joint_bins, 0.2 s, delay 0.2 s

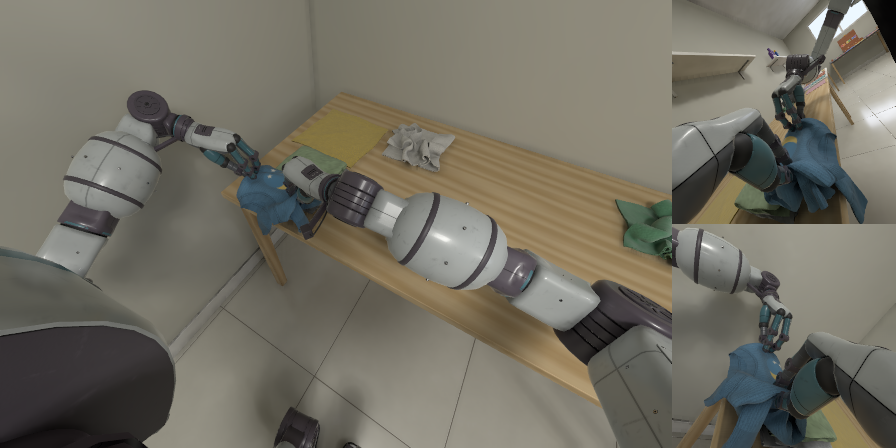R joints 83 16 -82 112 21 -46 39, 564 321 899, 25 39 -89, 38 81 46, 1, tips 20 43 154, 34 63 155, 7 66 156. L joints 26 48 20 95 110 -90 -73, 567 478 899, 18 -42 -89, -25 85 -46, 0, tips 20 -46 154, 29 -66 156, 6 -65 155. Torso joints 443. Base. Head 26 54. Camera 200 32 1388, 52 25 -81, 44 -90 0

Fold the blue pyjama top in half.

123 128 127 130 125 126 130 0 128 128 128 128 128 128 128 128 128 120 127 132 131 128 127 128 0 128 128 128 128 128 128 128 128 128 128 128 128 128 128 128
